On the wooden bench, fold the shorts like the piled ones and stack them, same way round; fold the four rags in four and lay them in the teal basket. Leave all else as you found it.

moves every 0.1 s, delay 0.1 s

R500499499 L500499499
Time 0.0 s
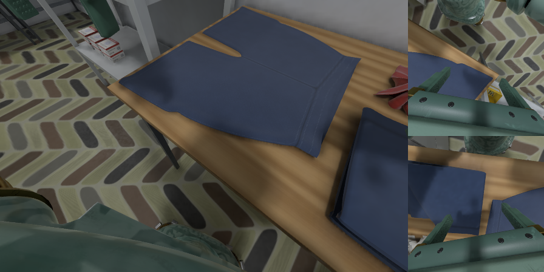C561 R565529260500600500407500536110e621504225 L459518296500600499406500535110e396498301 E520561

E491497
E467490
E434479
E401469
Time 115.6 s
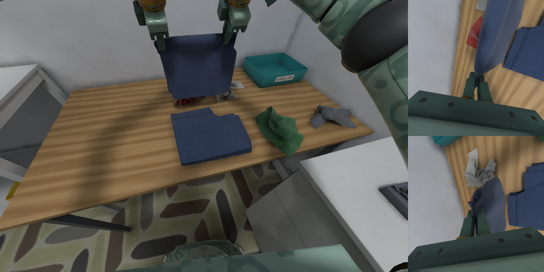C552 R516543390487587548523550416008e565517308 L464542376487587548523550416008e429501291 E495552

hold
hold
hold
hold
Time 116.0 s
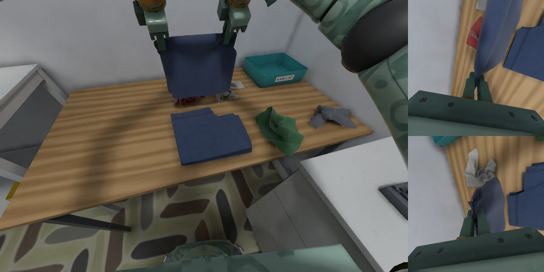C552 R516543390487587548523550416008e565517308 L464542376487587548523550416008e429501291 E495552

hold
hold
hold
hold
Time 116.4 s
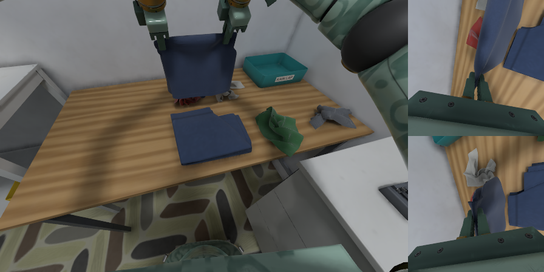C552 R516543390487587548523550416008e565517308 L464542376487587548523550416008e429501291 E495552

hold
hold
hold
hold
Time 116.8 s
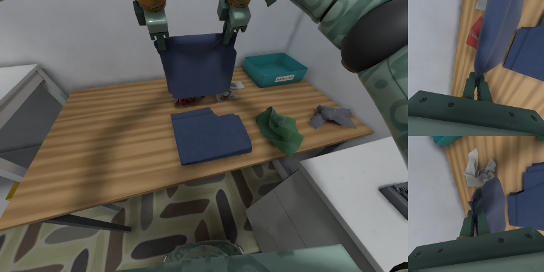C552 R516543390487587548523550416008e565517308 L464542376487587548523550416008e429501291 E495552

hold
R501503496 L500504495
R501508492 L501509492
R501513489 L501513489
R501517486 L502516486
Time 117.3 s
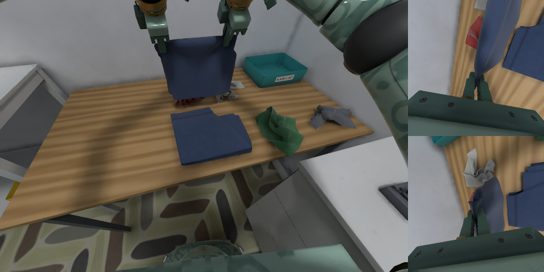C552 R516544388487587549523550416008e567518308 L464545374487587548523550417008e427501290 E495552

R501517485500500501497 L502516485
R502515486 L502514486
R503513486 L503513487
R503513486 L503513487
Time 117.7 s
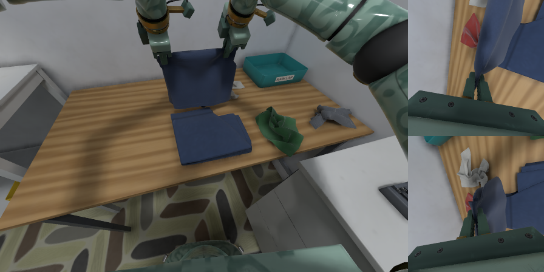C552 R517552383487586549522551417008e575523308 L465552369487586549523550417008e422501290 E495552

R503511488499500500500 L503511488
R503510488 L503510488
R503509487 L503508488
R503508487 L503507487
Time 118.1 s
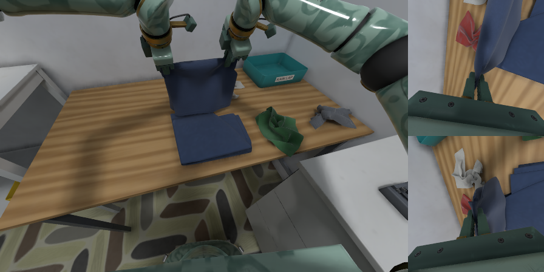C552 R518557378487586549522550417008e581526307 L466557364487586549523550417008e420502289 E495552

R503506487 L503506487
R503504487 L503504487
R503503487 L503503487
R504504487 L503503487499501500500
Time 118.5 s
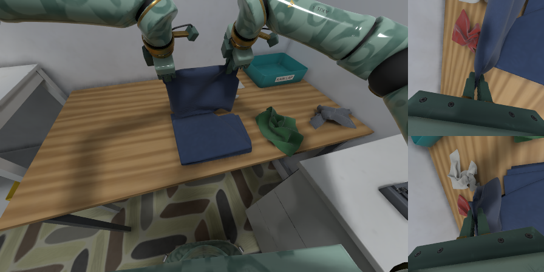C552 R520561372487586549522550417008e586528305 L468560358487586549523550417008e418502288 E495552

R503505487 L504505487
R503506487 L504506487
R503507487499500500500 L503507487
R503508487 L503508487499500500500
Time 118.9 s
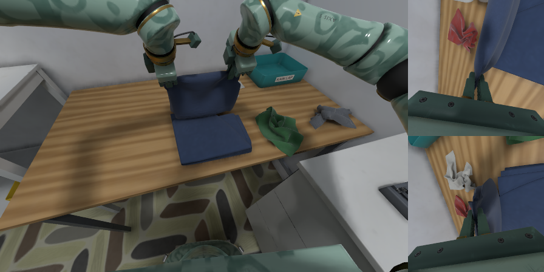C552 R521563367487586549522550417008e589529304 L469563353487587548522550416008e417502288 E495552

R503510487499500500500 L503510487
R503511488 L503511488
R503509490499500500500 L502509491
R501506493 L502506493499500499500
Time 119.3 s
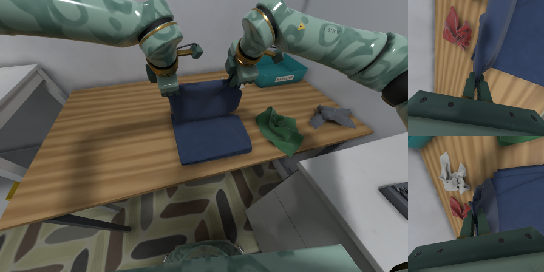C552 R522567362488587548523549416008e593532303 L470567348487587547522549416008e416502288 E495552

L501503496
R500500499
R501499499
hold
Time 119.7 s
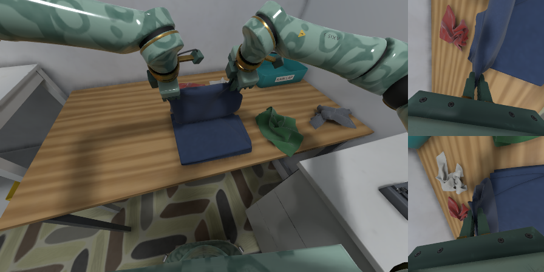C552 R523569361488587547523549416008e594533302 L471569347488588546523548415008e416503289 E495552

hold
hold
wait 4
R500502497499500500500 L501502496
R501505493 L502505493
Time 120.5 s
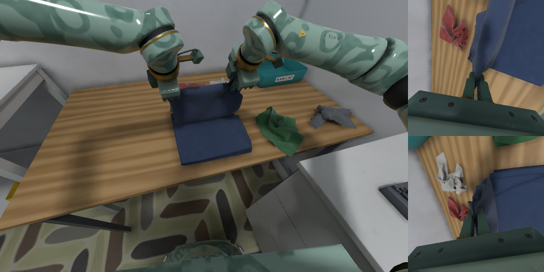C552 R523569361488587547523549416008e594533302 L471569347488588546523548415008e416503289 E495552

R503508490 L502508490
R504510488499500500500 L503511488499500500500
R503512486 L503512487
R503512487499500500500 L503512487499501500500
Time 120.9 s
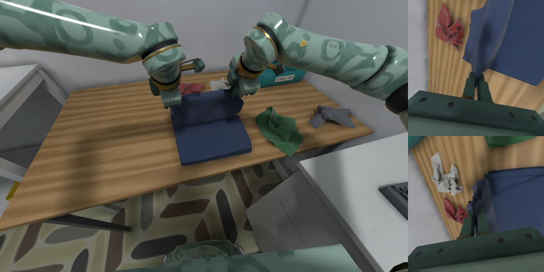C552 R524574356488588546523547415008e597535301 L472574342488588546523547415008e416505289 E495552

R503512487 L503512487499501500500
R503512487498500500500 L503512487499500500500
R503513487 L504513487498500500500
R503513488 L503512488
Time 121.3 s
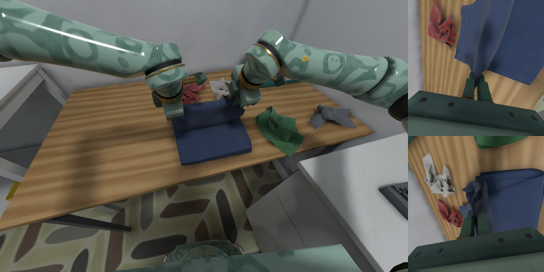C552 R525579351488589544523546414008e599537300 L473579337488589545523546414008e416506290 E495552

R503512488498501500500 L503512488499500499500
R503512488 L503513488498500499500
R503513488498500499500 L503514488
R503514488 L503514488498500500500
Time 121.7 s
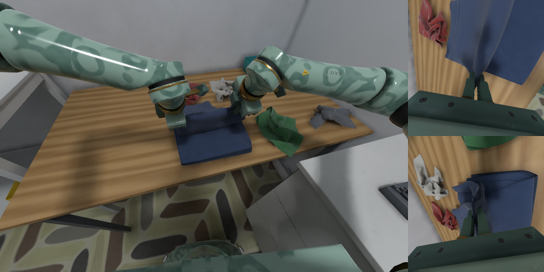C552 R527585346489590543523544413008e601540298 L475585332489590542523544413008e416509291 E495552

R503514488498500500500 L503513488
R503513489498500500500 L503513489498501499500
R503513490498500500500 L503514490
R502514489498500500500 L502514489498500500500
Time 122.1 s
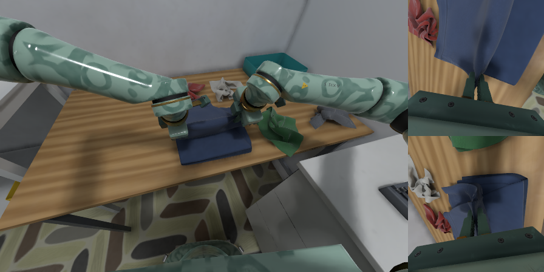C552 R528591342489591540523542412008e603543297 L476591328489591540523542412008e417512293 E495552

R502514489498500500500 L503514490498500500500
R502514490498500499500 L503514491498500499500
R502515490498500499500 L502515490498500499500
R502515491498500500500 L502515491
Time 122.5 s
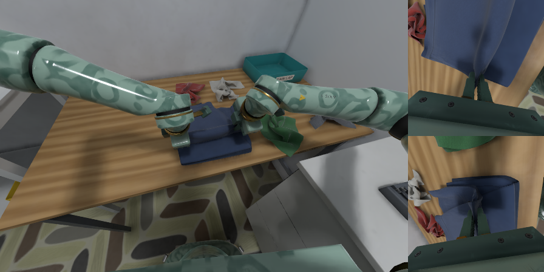C552 R529598338490592538524539411008e604546296 L477598324490592538524539411008e418516294 E495552

R502512493 L502512493499500500500
R502508495499500500500 L501508494
L500504497499501500500
hold
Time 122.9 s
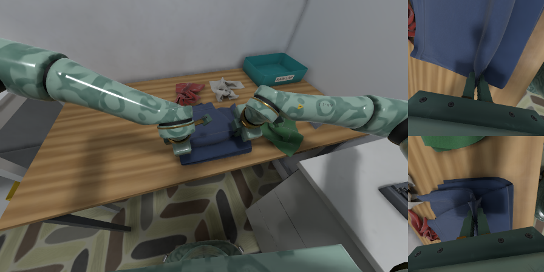C552 R530603335490593536524538411008e605549295 L478603321490593537524538411008e419519296 E495552

R500501499
hold
hold
hold
R501499498 L501499498
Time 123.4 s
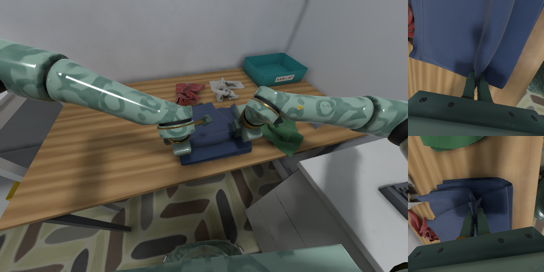C552 R530603335490593536524538411009e605549295 L478603321490593536524538410008e419519296 E495552

R501497496 L501498495
R502497493 L502497493
R502497491499500499500 L502496492499500499500
R502498490498500499500 L502497490498500499500
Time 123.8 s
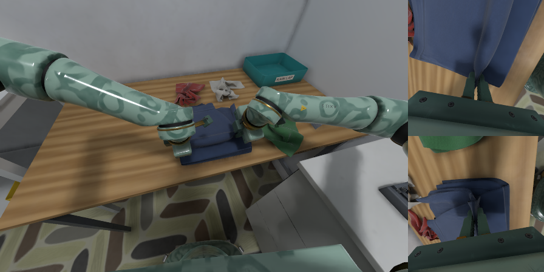C552 R530602333490593536524538411008e606549294 L478602319490593536524537410008e419519296 E495552

R502499490497500499500 L502499490498500500500
R502499492 L503500492498500500500
R502499494498500500500 L502500493498500500500
hold
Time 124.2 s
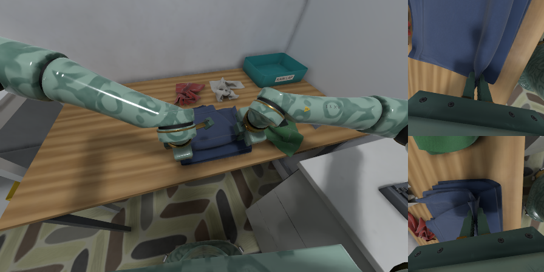C552 R531602330491594534525535410008e606548294 L479602316491594534524535409008e419518296 E495552

R501500498 L500499498
hold
hold
R500499499499500500505 L500499499499500499505
R500499498498500499504 L501499498498500499500
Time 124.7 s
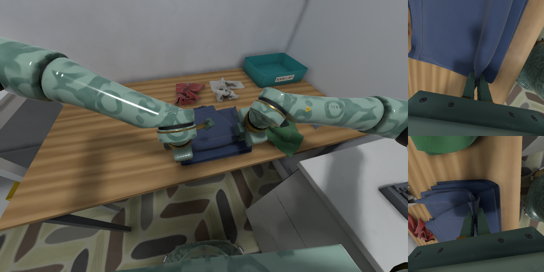C552 R531602329491594533525534409008e607548293 L479602315491594533524534409008e420518296 E495552

R500498496497500499511 L501499497497500499514
R501498496496500499500 L501499496496500499500
R501498496496500499512 L501499496495500499513
R501499496496500498500 L501499496495500499500
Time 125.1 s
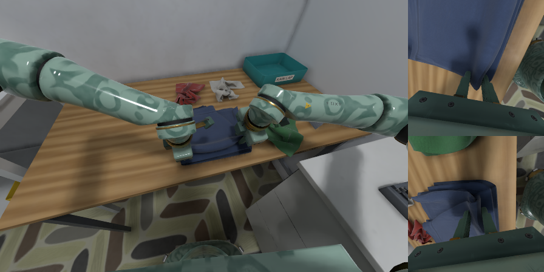C552 R532602328492596528525529408037e606548294 L480602314492596528525529408037e418519295 E495552

R501499497496500498512 L501499496496500499512
R501499497495501499500 L500499496496500499500
R501498496496500499500 L500499496496500499500
R500498497497500499500 L501499498497500499500
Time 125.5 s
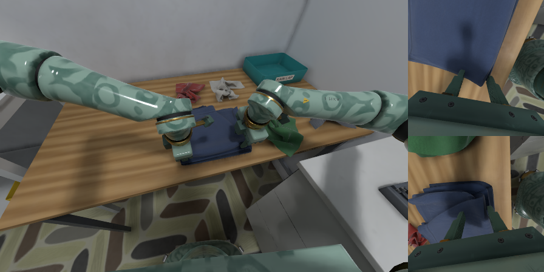C552 R532601326494598521525522406049e605547295 L480601312494597522525523406050e417520295 E495552

R500499499499500500500 L501499499
hold
hold
R500490498 L500490499
